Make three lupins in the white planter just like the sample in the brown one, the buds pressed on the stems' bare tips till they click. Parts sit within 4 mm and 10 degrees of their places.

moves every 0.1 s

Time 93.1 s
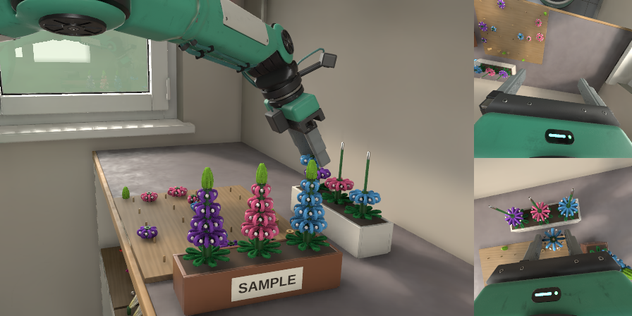C514 R538549445546587519538500408048e461484357 L467485524500600500460500592110e390454569

R537470483
R528477487
R518484492
R508492496
hold
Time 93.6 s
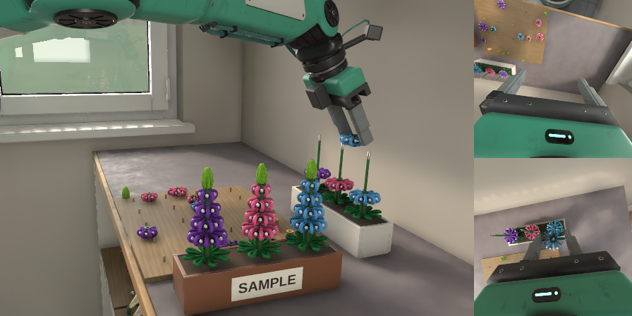C514 R552539439546587519538500407048e462482360 L467485524500600500460500592110e390454569

hold
hold
R505498503499500500500
R512499506498500499500
R515500508
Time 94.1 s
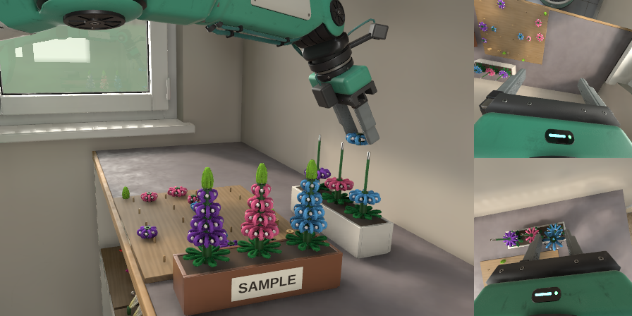C514 R555539440547587517538498407048e463482363 L467485524500600500460500592110e390454569

R514501507
R510500504
R505501502
R501502501
R499504501
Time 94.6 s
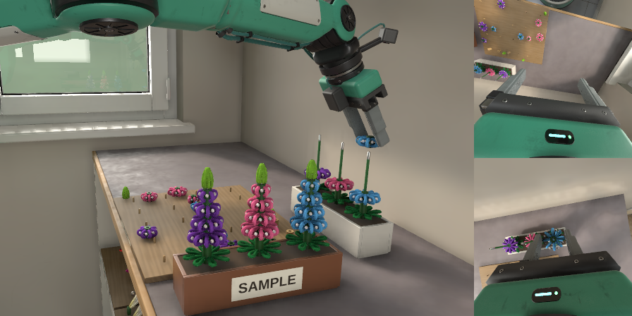C514 R560540442547587517538498407048e465484368 L467485524500600500460500592110e390454569

R499506501
R499508500
R498509500
R498512500
R498520501
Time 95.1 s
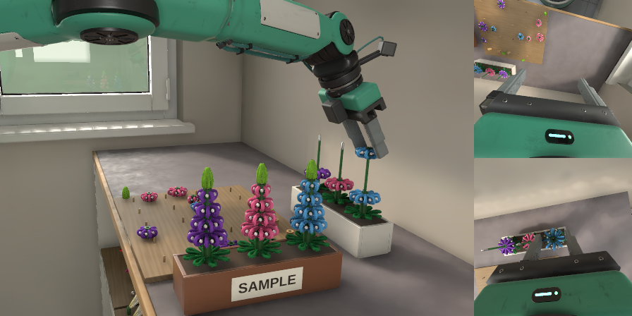C514 R560546442547587517538498407048e466486369 L467485524500600500460500592110e390454569

R499527501
R499531500e504513507
R499528500e503510507
R498519501e503508507
R498509501499499500510e502506506
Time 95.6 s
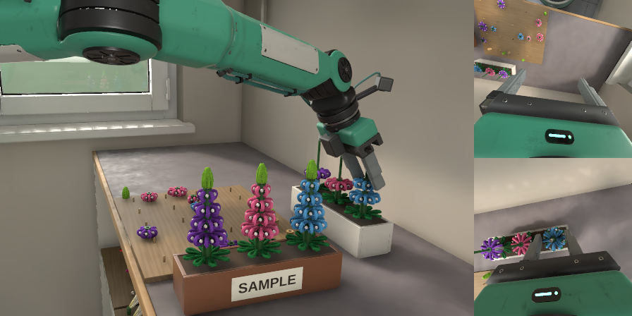C514 R560560442547587517538498407048e467491370 L467485524500600500460500592110e390455569

R498502501499499500508e501505504
R498500500500500500500e501504503
hold
hold
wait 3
R499497501
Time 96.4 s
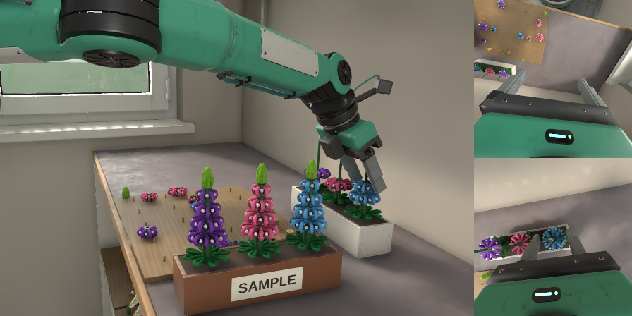C514 R560561442546587517538498408056e467492370 L467485524500600500460500592110e390454569

hold
hold
hold
R493493499
R487486497
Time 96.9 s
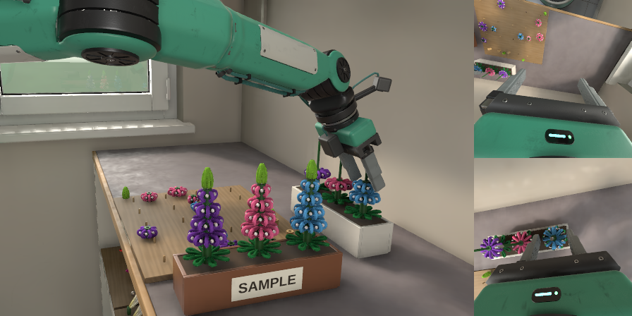C514 R558559442547587517538498408056e466491369 L468485524500600500460500592110e390454569

R478478496
R470476499
R462485511
R458499523
R457508531e501495505
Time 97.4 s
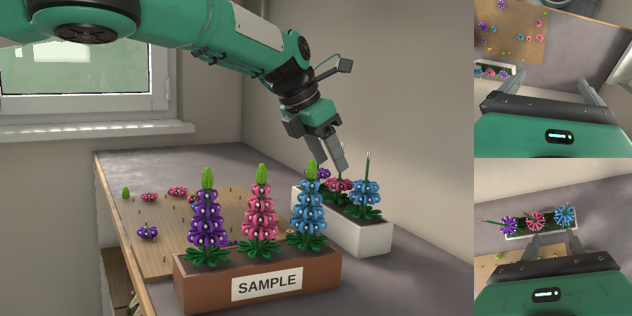C514 R541553446547587517538498408056e463486361 L467485524500600500460500592110e390454569

R456511534500500500500
R456511534
R456512533
R457511533e507501519
R457511534501500501500e507500521
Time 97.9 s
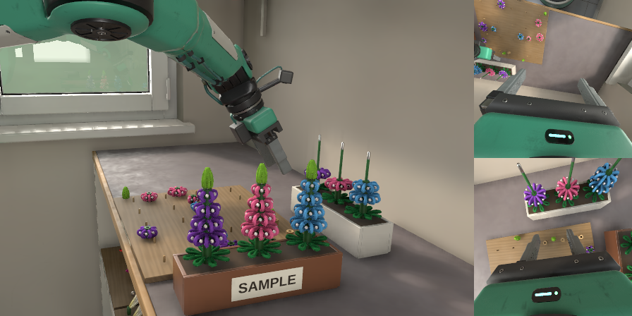C514 R518560463547587517538498407056e465485367 L467485524500600500460500592110e390454569

R457511534e507500522
R457512533
R456511533
R456511533
R457511533e507505534
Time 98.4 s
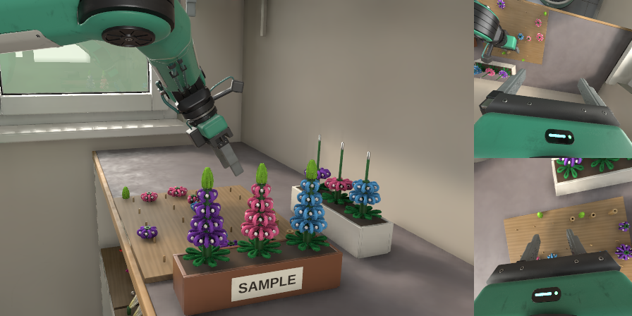C514 R495566479546587518538499407056e468486379 L467485524500600500460500592110e390454569

R457512533501500500500e506505537
R457511533
R457511533
R457511532
R461510530e501508539
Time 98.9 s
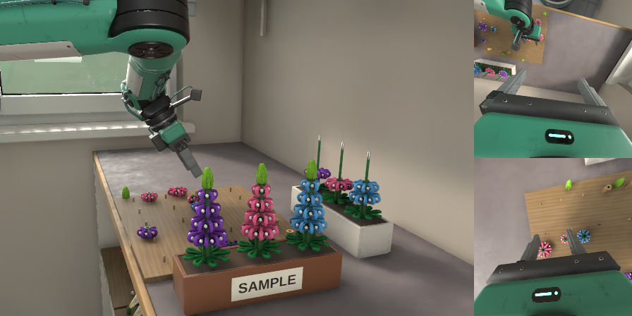C514 R473572495546587518538500407056e470490399 L467485524500600500460500592110e390455569

R469508523
R480505515
R490502506
hold
R499499499
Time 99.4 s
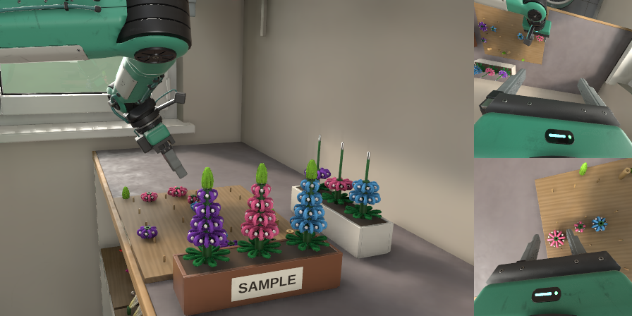C514 R466574501546587518538499407056e470492409 L467485524500600500460500592110e390454569

hold
hold
hold
R500500499
hold
R500500499
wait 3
R499505498
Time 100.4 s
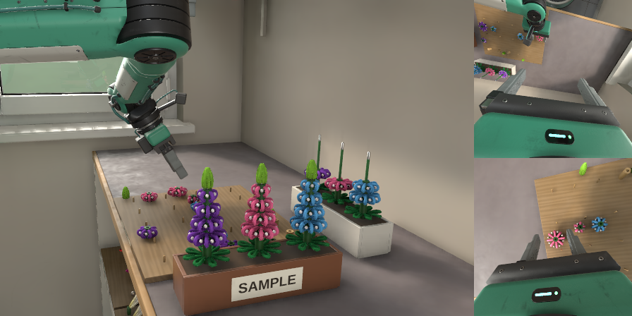C514 R466575500546587518538500407056e470492408 L467485524500600500460500592110e390454569

R498511497
R498519498
R499522499501500499500
R499520499
R500513499
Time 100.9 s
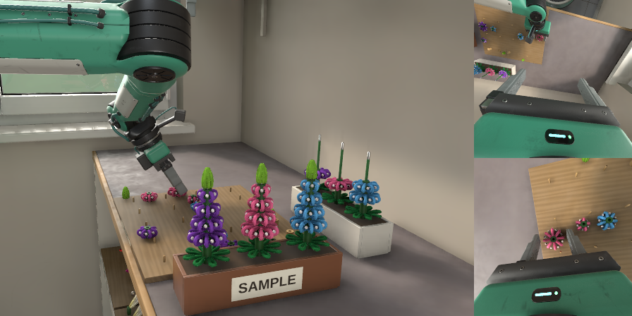C514 R466584500546587519538500407056e470499409 L467485524500600500460500592110e390455569

Re500501501
R499501499
hold
R498500500500500500460
R499499500500500500460
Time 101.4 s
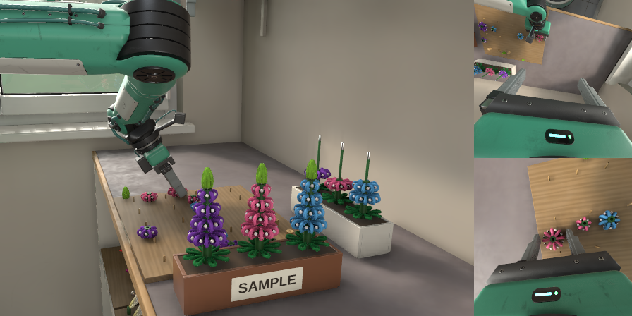C514 R466585500546586519538500407048e470499409 L467485524500600500460500592110e390454569

R499499500500500500460
R500499499500500500490
R499499499500500500490
R499499499500500500490
R499499500
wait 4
R499492500
R500483499
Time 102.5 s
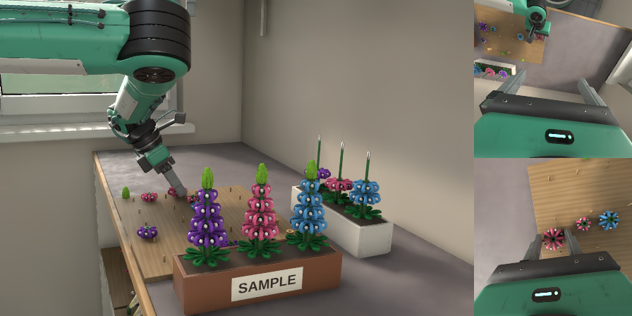C514 R466585500546587519538500407048e470498409 L467485524500600500460500592110e390454569

R505474496
R512470492
R525471484e500478475
R536475478
R541477475
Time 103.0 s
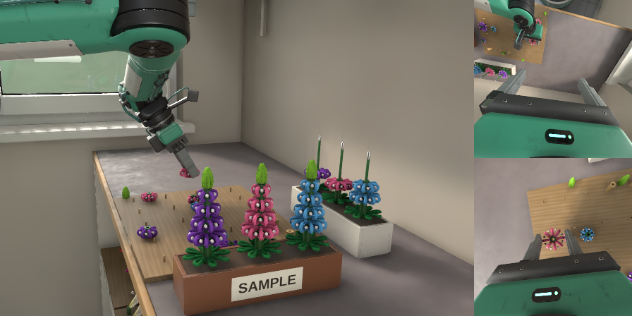C514 R474572495546586519538500407048e470489399 L467485524500600500460500592110e390455569

R542478474
R542478474
R542478474e495489471
R541478474
R542478475
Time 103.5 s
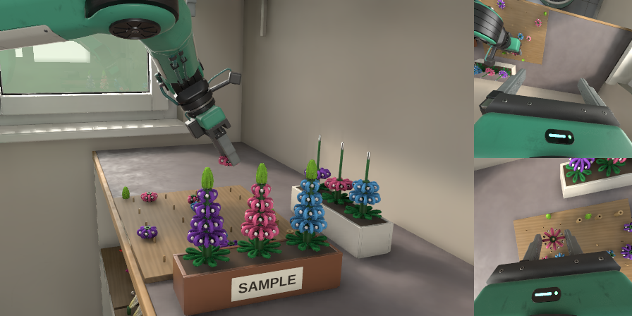C514 R499560482546587519538500407048e468484382 L467485524500600500460500592110e390455569

R542478475
R542479475
R542479474e496495486
R541478474
R541477475
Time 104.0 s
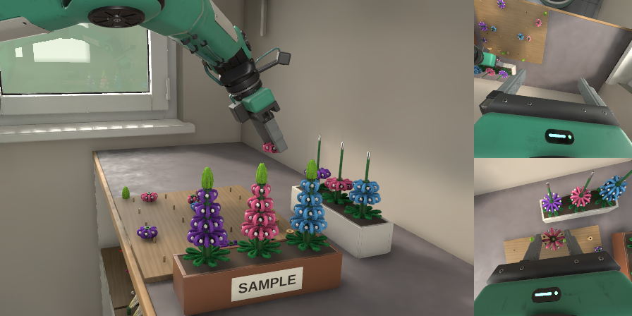C514 R522550469546586519538500407048e466481372 L467485524500600500460500592110e390454569

R540479475
R540479476
R537481477500500500500
R527485483
R517489489
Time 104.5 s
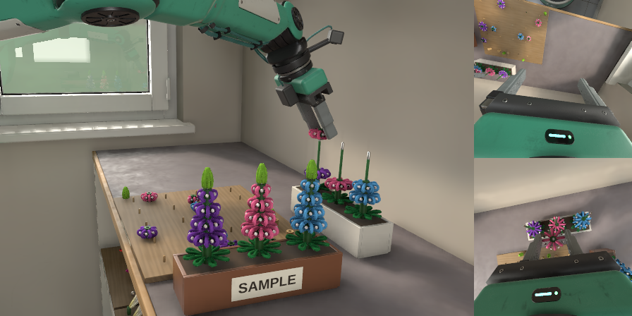C514 R542540458546587519538501408048e465481369 L467485524500600500460500592110e390454569

R507494496
R502497499
hold
hold
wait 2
R497499501
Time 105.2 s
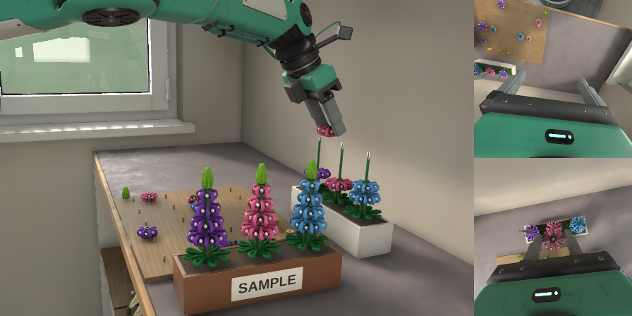C514 R545539457546586519538500407048e465481370 L467485524500600500460500592110e390454569

R497498502
hold
hold
hold
R506499503
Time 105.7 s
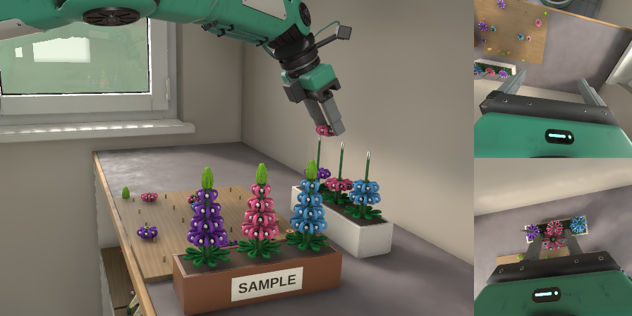C514 R544539457546586519538500407048e465481370 L467485524500600500460500592110e390454569

R513500505
R515501507
R514500506
R510500504
R505501502
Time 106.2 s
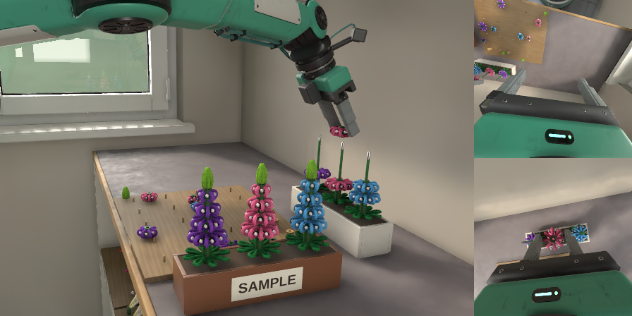C514 R552540460546587519538500407048e467483376 L467485524500600500460500592110e390454569

R501503502
R500504501499500500500e501500507
R499505500
R499506500
R498510500
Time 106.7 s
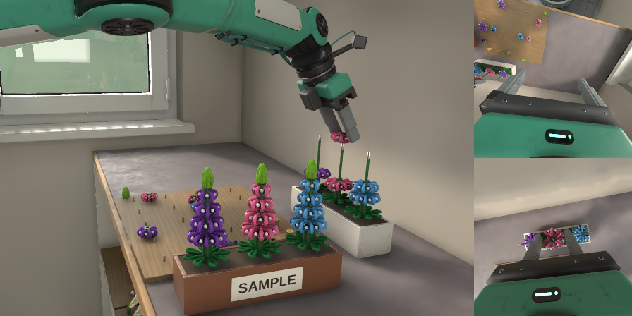C514 R552543460546587519538500407048e468483378 L467485524500600500460500592110e390454569

R498513500
R498520500
R498527500
R498531501
R499528501
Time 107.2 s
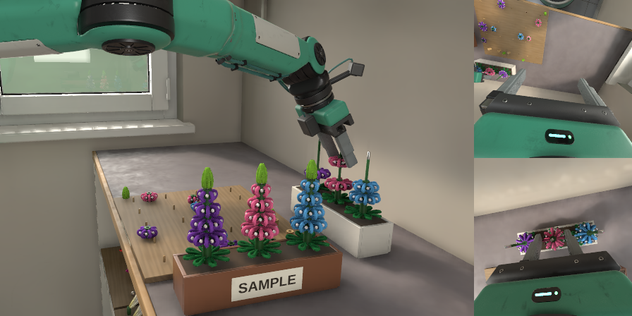C514 R552556461546587519538500407048e468489378 L467485524500600500460500592110e390454569

R499520500
R498509500500500500510
R498502500500500500508
hold
hold
R498499501
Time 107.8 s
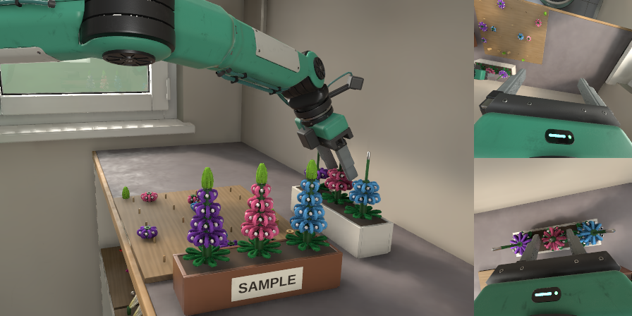C514 R552561460546587519538500407056e469492379 L467485524500600500460500592110e390454569

hold
hold
hold
R494493499
R489487496
R481479492
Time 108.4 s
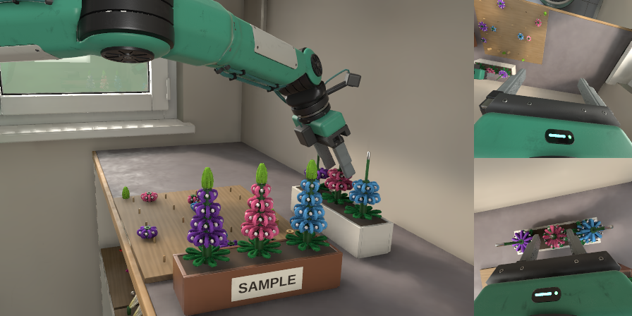C514 R550559460546587519538500407056e468490377 L467485524500600500460500592110e390454569

R472478488500501500500
R465488483500506500500e491487475
R460504477500512500500e490491474
R459515474500516500500
R459520473500516500500
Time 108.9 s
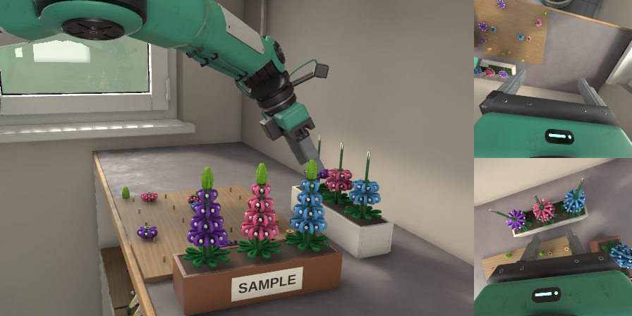C514 R533556450549586512524500403056e463485362 L467485524500600500460500592110e390454569

R458522473500516500500
R457522473500516500500
R457521473500517500500e493506484
R458522472500517501500e493506485
R459521473500516501500e494509488
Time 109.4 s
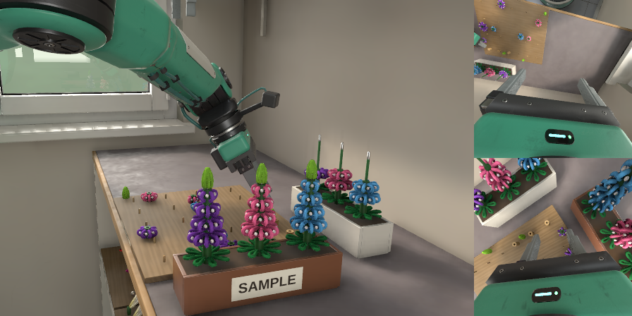C514 R512567435550586498495501400056e459488351 L467485524500600500460500592110e390454569

R462520475499514500500e494510487
R471514482499511500500e497508494
R481509488499508500500e499504497
R490503495e500503499
Re501501501
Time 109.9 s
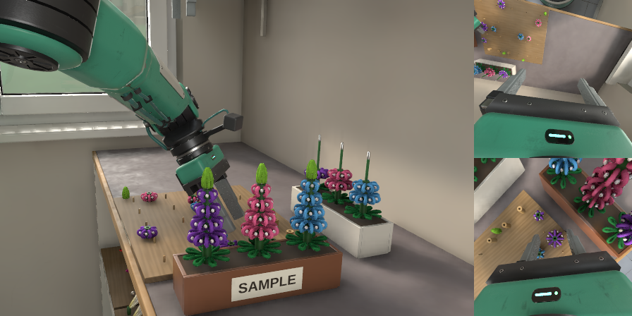C514 R500574426549586489478500402056e457492346 L467485524500600500460500592110e390455569

hold
R499499500
R499501500
R500505500
R500510501
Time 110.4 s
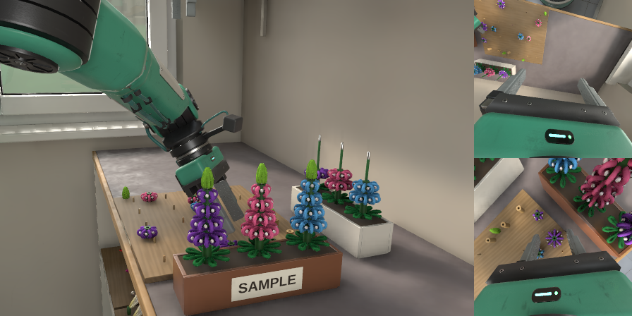C514 R499575425549586489478500402056e457492347 L467485524500600500460500592110e390454569

R500518501
R499522501
R499519500501500500500
R499512500
R499505500500500500500
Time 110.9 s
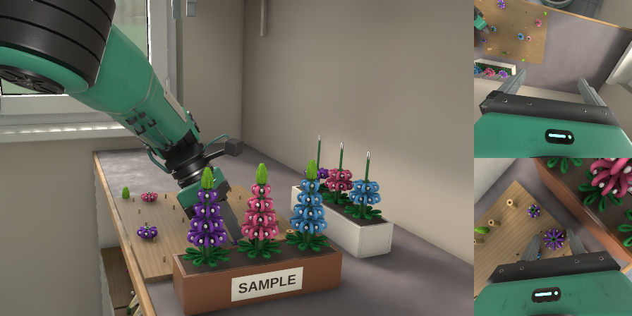C514 R500584426549587489478500402056e458497348 L467485524500600500460500592110e390454569

hold
hold
R499498501500500500460
R499498500500500500460
R499499500500500500460
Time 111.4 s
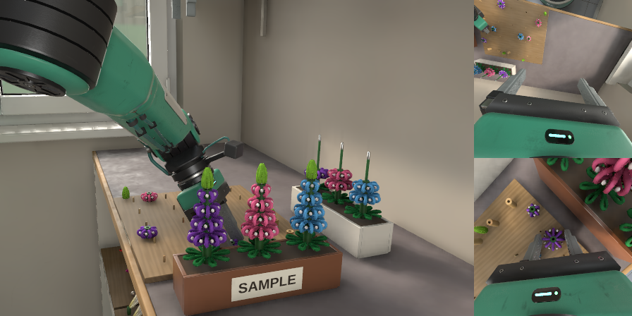C514 R500585426548587489478500402047e458497349 L467485524500600500460500592110e390454569

R499499500500500500490
R499499501500500500490
R499498501500500500490
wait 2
R498499500
Re502496504
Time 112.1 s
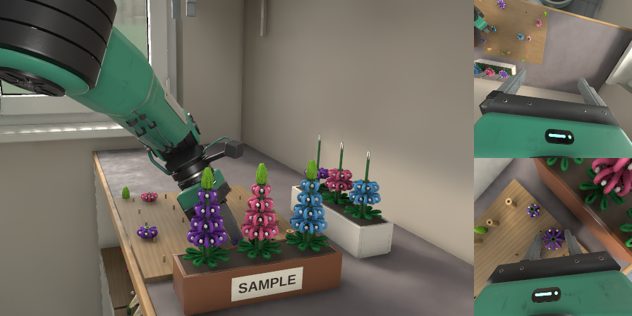C514 R500585426548587489478500402047e458497348 L467485524500600500460500592110e390454569

hold
hold
hold
hold
R499490500
R500480502
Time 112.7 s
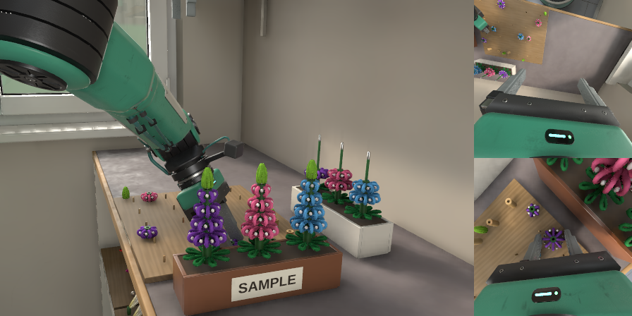C514 R500584425548587489478500402047e458495349 L467485524500600500460500592110e390455569

R504470508500498500500
R511466516500495500500
R520464527500491500500
R526467536500488500500e511483524
R530467541500485499500
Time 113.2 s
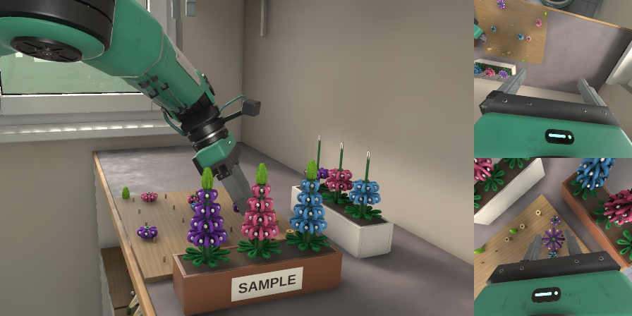C514 R507568436549587495490500401047e460489353 L467485524500600500460500592110e390455569

R531468542500484499500
R530467541500485500500
R530467541500485500500
R530467541500485500500e510489533
R530468541500485500500e509490534
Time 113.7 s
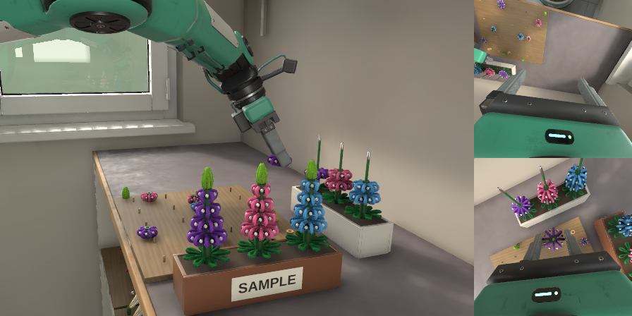C514 R523552458548587508517499401047e465482368 L467485524500600500460500592110e390454569

R529468540501486499500e509494535
R527471538501487499500e508497534
R521477529500489499500
R513485519500493500500
R505492508
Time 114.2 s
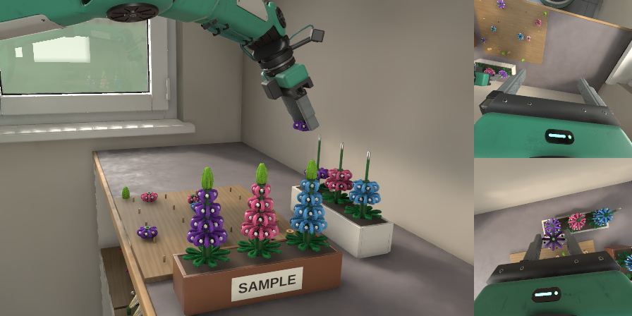C514 R536540475546587518537500407047e468480382 L467485524500600500460500592110e390454569

hold
hold
R499499500
R500499501
R506500503497499499500
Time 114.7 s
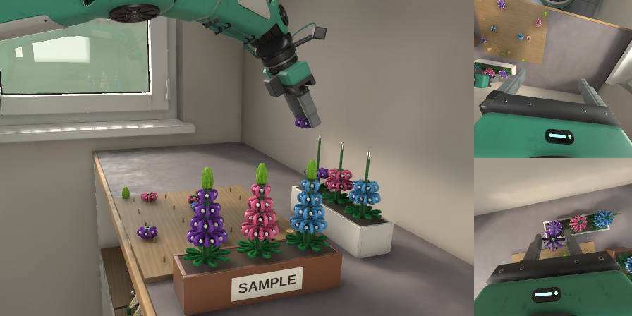C514 R536539476546587518537500407047e468480383 L467485524500600500460500592110e390454569

R512500505495499498500
R515500506496500498500
R514500506
R510500504
R506501503
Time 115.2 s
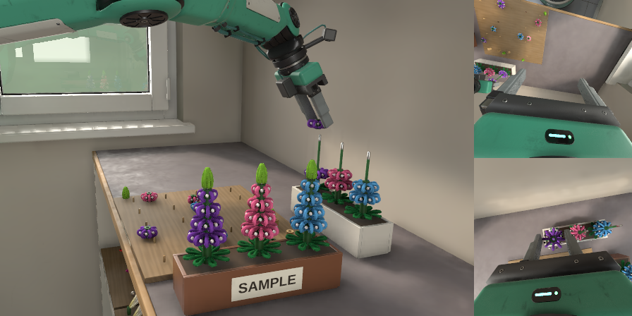C514 R544540479547587514538495408047e469481391 L467485524500600500460500592110e390454569

R502503501
R500505500
R499506500
R499507500
R498509500
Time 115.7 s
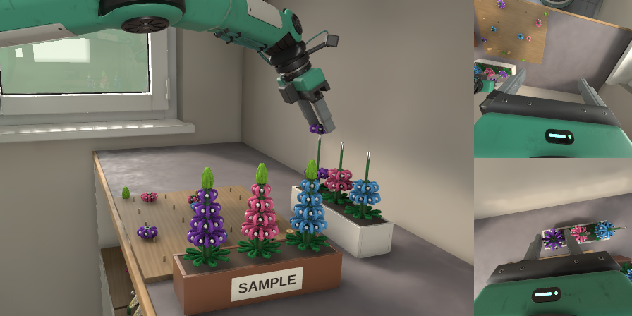C514 R544543479547587515538495408047e469482392 L467485524500600500460500592110e390454569

R498512500
R498520500
R499528500
R499532500
R499529500
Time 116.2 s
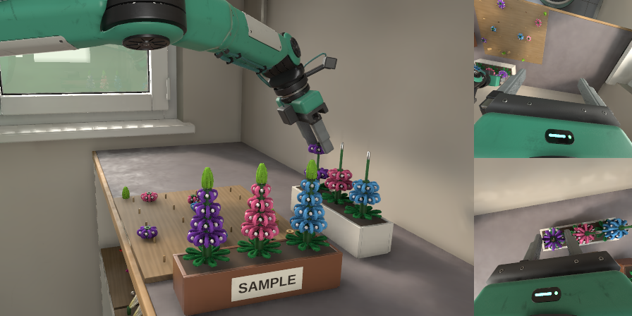C514 R544555479547587515538495408047e470488392 L467485524500600500460500592110e390454569

R498519500e501508506
R498509500500500500510
R499501500500500500509
R499501500
hold
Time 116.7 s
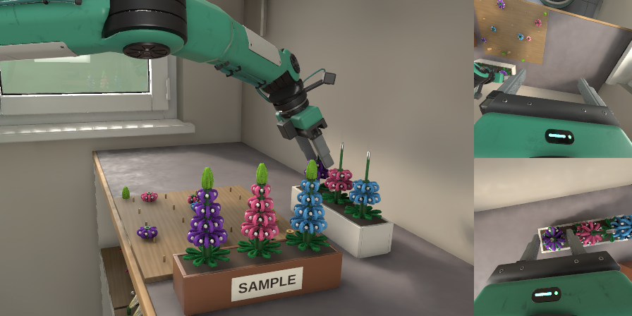C514 R544561479547587515538495408056e470490393 L467485524500600500460500592110e390454569

hold
R498498500
R498498500
hold
hold
hold
